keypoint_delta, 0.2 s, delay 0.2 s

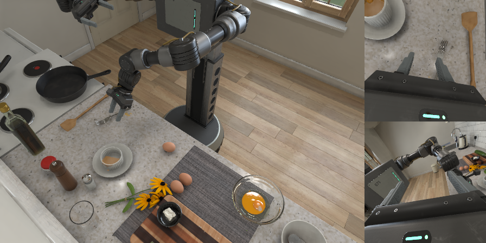R -334 551 1032, 88 7 -47, -47 19 -86, 110. L -299 882 757, -41 85 -33, -63 0 78, 55. Camera 959, 1 77 63, 100 -1 0

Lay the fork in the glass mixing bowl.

R500500500 L491528563505494483479494511
